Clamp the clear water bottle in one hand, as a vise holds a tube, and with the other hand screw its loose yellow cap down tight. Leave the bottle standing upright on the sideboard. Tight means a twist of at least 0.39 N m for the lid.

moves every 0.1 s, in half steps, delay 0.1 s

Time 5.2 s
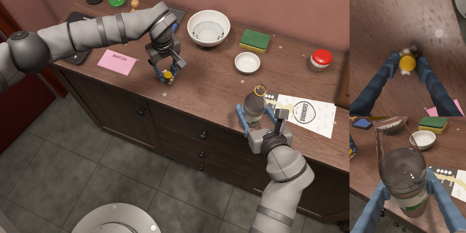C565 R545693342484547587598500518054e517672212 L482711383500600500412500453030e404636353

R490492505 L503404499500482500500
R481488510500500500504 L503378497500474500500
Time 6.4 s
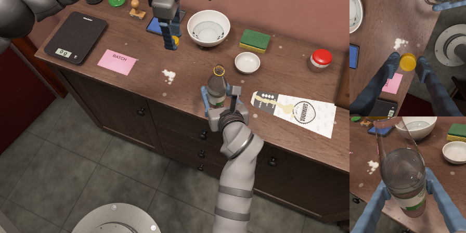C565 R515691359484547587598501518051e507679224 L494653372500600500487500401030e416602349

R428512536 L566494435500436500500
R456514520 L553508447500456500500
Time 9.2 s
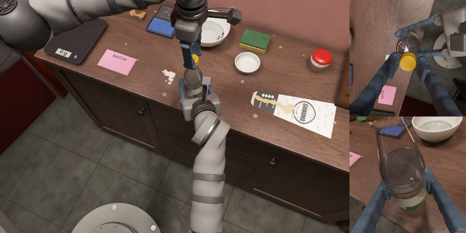C565 R503694365484547587598501518051e502681228 L504660361501600500457501410030e422604344

L498504499499648502500
L500504500499650502500
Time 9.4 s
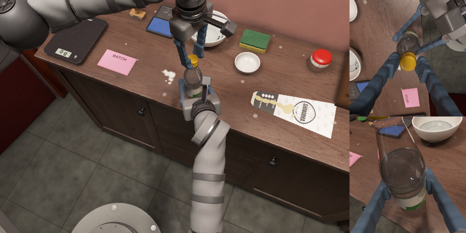C565 R503693365484547587598501518051e502681228 L504660361501600500419501441030e422602344

L498504499500650500500
L498504499500650500500
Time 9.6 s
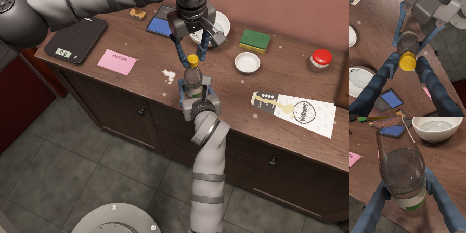C565 R503693365484547587598501518051e502681228 L504660361501600500405501467030e422602344

L498504499500648500500
L500502500499648502500
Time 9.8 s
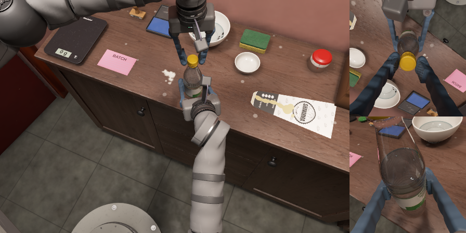C565 R503694365484547587598501518051e502681228 L504660361501600499401501517030e421600344

L500502500499648502500e510496491
L500502500500650500500
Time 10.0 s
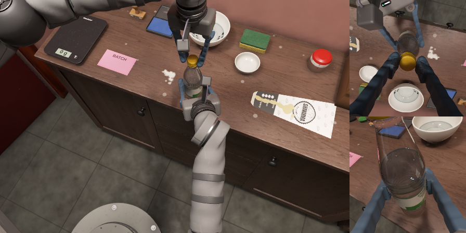C565 R503693365484547587598501518051e502681228 L504660361500600499416501554030e422599343

L498502499500650500500
L497502501500648500500
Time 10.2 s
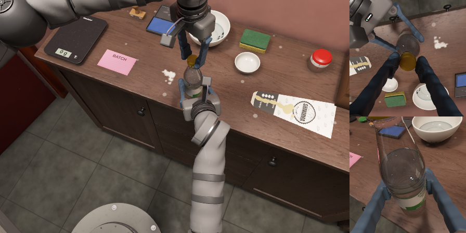C565 R503693365484547587598501518051e502681228 L504660361500600499444501583030e422599343

L500502500500648500500
L500502500500648500500
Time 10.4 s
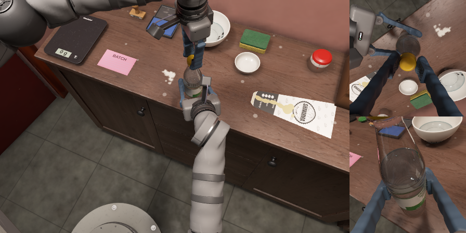C565 R503693365484547587598501518051e502681228 L504660361500600499481501598030e423598342

L500502500500648500500
L500502500501648498500
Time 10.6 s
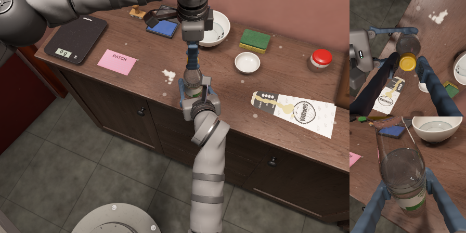C565 R503693365484547587598501518051e502681228 L504660361499600499521501598030e423597341

L500502500501646498500
L500502500501634498500
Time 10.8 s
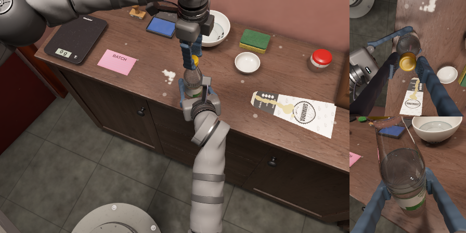C565 R503694365484547587598500518051e502681228 L504660361499600499549501587030e423597341

L500502500500616500500
L500502500500594500500
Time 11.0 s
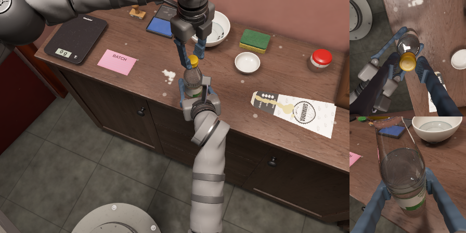C565 R503694365484547587598500518051e502681228 L504660361499600499577501564030e423596341

L500500500500576500500
L500500500501560498500
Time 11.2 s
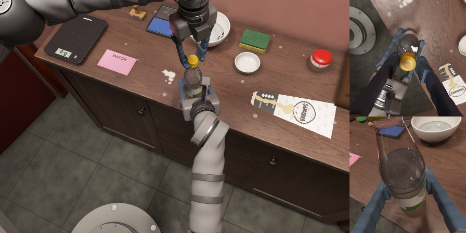C565 R503693365486547587599500516051e501682228 L504660361499600500592501540030e423596341

L500500500501546498500
L500502500500530500500
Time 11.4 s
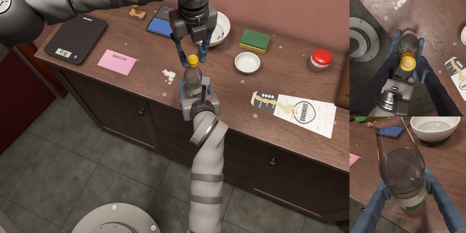C565 R503693365486547587599500516051e501682228 L504660361499600500596501527030e423595341

L500502500500518500500
hold
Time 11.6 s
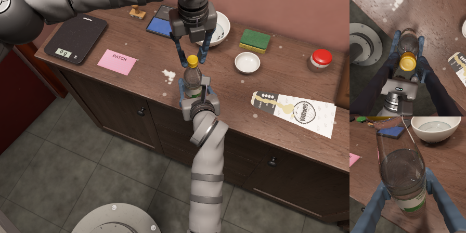C565 R503693365485547587599500517050e501682228 L504660361499600500598501521030e423595341

hold
hold
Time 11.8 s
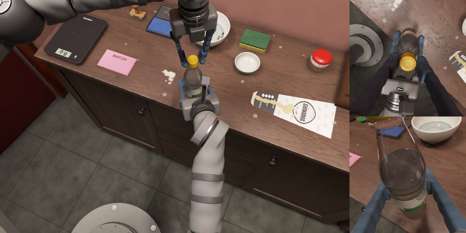C565 R503693365485547587599500517050e502681228 L504660361499600500598501520030e423595341

R501498498500498500492
hold
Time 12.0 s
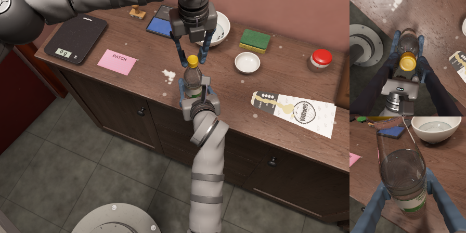C565 R503693365485547587599500517050e502681228 L504660361499600500598501520030e423595341

hold
hold
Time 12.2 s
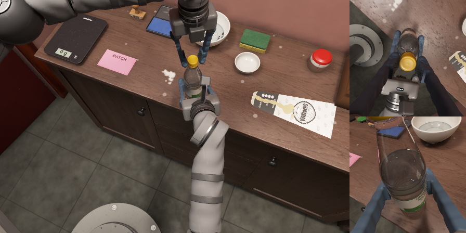C565 R503693365485547587599500517050e502681228 L504660361499600500598501520030e423595341

hold
hold
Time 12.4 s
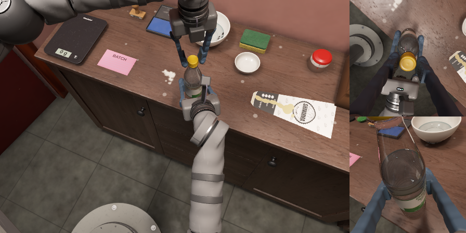C565 R503693365485547587599500517049e502681228 L504660361499600500598501520030e423595341

L499502502500514500500
L499502502500524500500
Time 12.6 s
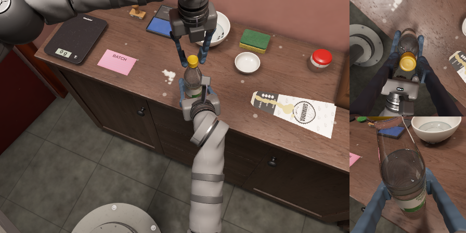C565 R503693365485547587599500517049e502681228 L504660361499600500598501520030e423595341

L499502502500532500500
L500502500502532501500
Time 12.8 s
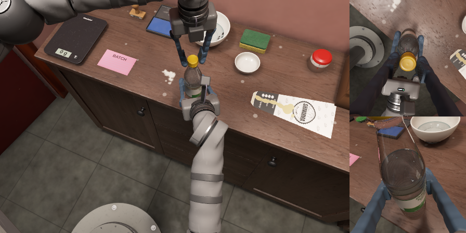C565 R503693365486547587599500516049e501682228 L504660361499600500599501515030e423595341

L500502500500528500500
L500502500501524498500
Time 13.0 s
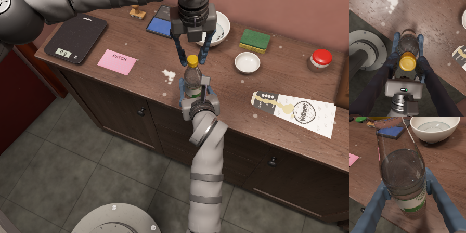C565 R503693365486547587599500516049e501682228 L504660361499600500600501508030e423595341

hold
hold
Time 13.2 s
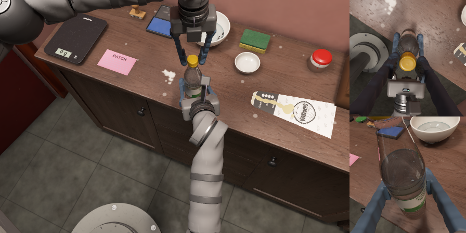C565 R503693365486547587599500516049e501682228 L504660361499600500600501502030e423595341

L500502500500508500500
hold
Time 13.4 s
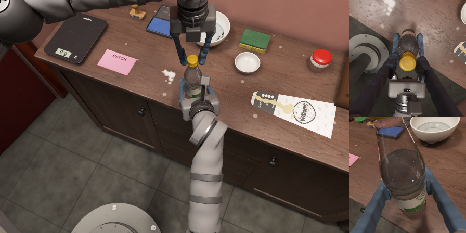C565 R503693365486547587599500515049e501682228 L504660361499600500600501501030e423595341

hold
hold
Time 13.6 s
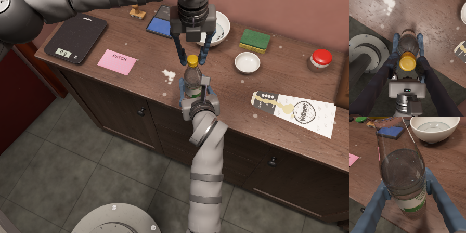C565 R503693365486547587599500516049e501682228 L504660361499600500600501501030e423595341

R499500497499496502539 L501502498500506500524
hold
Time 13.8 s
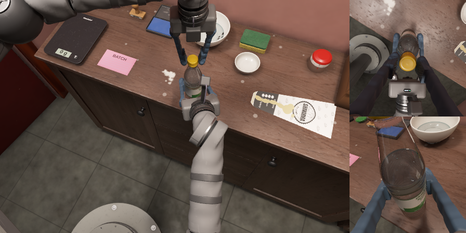C565 R503693365486547587599500516049e501682228 L504660361499600500600501501030e423595341

hold
R498502499500496500500
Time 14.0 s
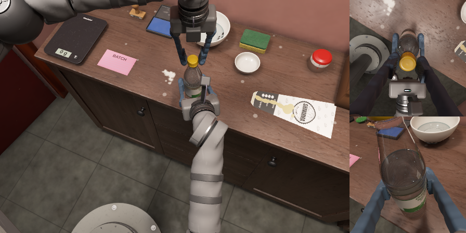C565 R503693365486547587599500516078e501682228 L504660361499600500600501499030e423595341

L500502500
hold
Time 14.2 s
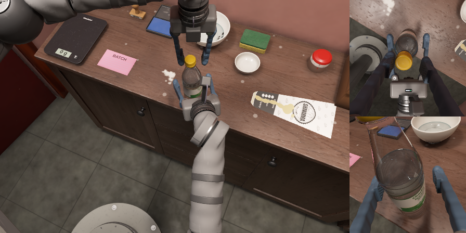C565 R503693365485547587599500517088e502681228 L504660361499600500600501499054e423595341

L500504500
hold
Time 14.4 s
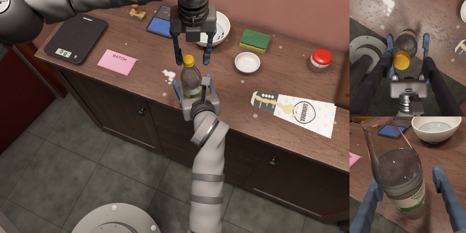C565 R503693365485547587599500517088e502681228 L504660361499600500600501498054e423595341

hold
R506486472500500500518 L495480496501500496503
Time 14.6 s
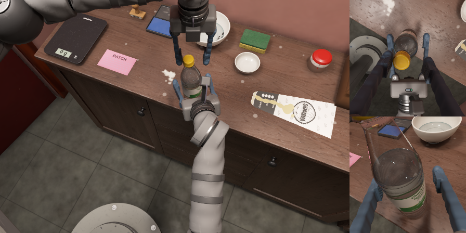C565 R503693365485547587598500517088e502681228 L504660361499600500600501498054e423595341

R511472446500500500531 L488458493505498491514e457474536
R517458419 L473440486509498482500e417462566
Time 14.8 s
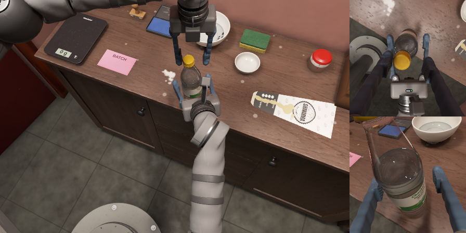C565 R504692362485547587599500517088e503681225 L503658361500600501600500498055e421593343

R518450409500498500536 L458438476513500475526e387464583
R519450405 L443450469518500468500
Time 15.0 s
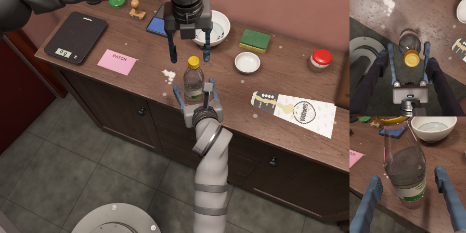C565 R505688355485547587599500517119e505681219 L500653359506600504600494499081e413590349

R519450407 L431462460520500463509
R515454416 L431474456521500461500
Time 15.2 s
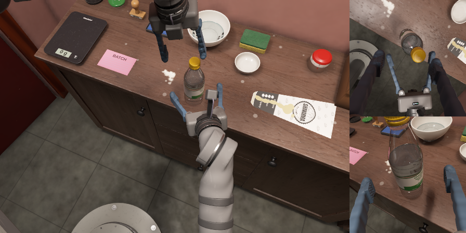C565 R506685349485547587598500517124e507681216 L497650358513599509599487498086e408589353

R512462430499500502500 L435484457517502464500
R509474450 L452492468512502472500
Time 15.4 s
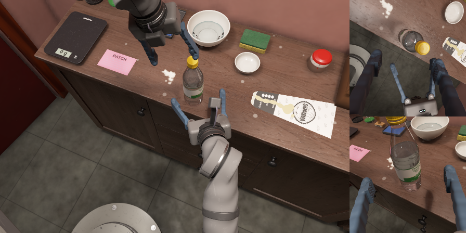C565 R507681341485547587598500518124e510679207 L490648354526595516596474497090e391589362

R504486472 L471498479
hold
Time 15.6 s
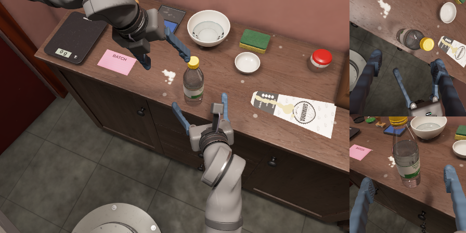C565 R508679338484547587598500517124e511678204 L487647352532593518595468496090e386589364

hold
hold
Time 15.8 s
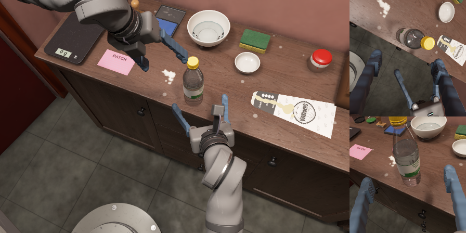C565 R508679338484547587598501517124e511678204 L486647351533593518594467496090e385589365

hold
hold
